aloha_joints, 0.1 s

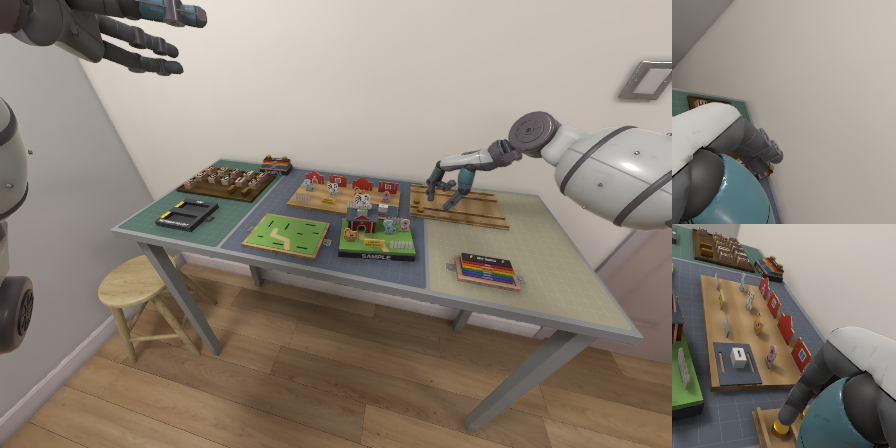R joints 112 46 -73 78 104 -59 -20, 883 -198 76, -7 19 -98, 66 74 10, 15, tips 21 33 154, 23 83 155, 9 54 92. L joints 87 48 -2 136 48 -104 133, 657 299 446, 76 -62 -21, -54 -78 33, 119, tips 21 14 152, 30 -130 154, 6 -130 154. Torso joints 333. Base. Camera 250 12 455, 78 11 -62, 14 -99 0
[1.513, 0.835, -0.030, 2.369, 0.842, -1.821, 2.316, 1.00, 0.021, 0.014, 0.152, 0.030, -0.130, 0.154, 0.006, -0.130, 0.154, 1.953, 0.804, -1.275, 1.368, 1.809, -1.033, -0.349, 0.13, 0.021, 0.033, 0.154, 0.023, 0.083, 0.155, 0.009, 0.054, 0.092, 0.333, 0.000, 0.000, 0.000]

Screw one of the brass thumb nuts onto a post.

[1.511, 0.834, -0.027, 2.369, 0.843, -1.819, 2.314, 1.00, 0.021, 0.013, 0.152, 0.030, -0.130, 0.154, 0.006, -0.130, 0.154, 1.964, 0.693, -1.252, 1.206, 1.840, -1.122, -0.556, 0.12, 0.021, 0.033, 0.154, 0.023, 0.083, 0.155, 0.009, 0.054, 0.092, 0.333, 0.000, 0.000, 0.000]
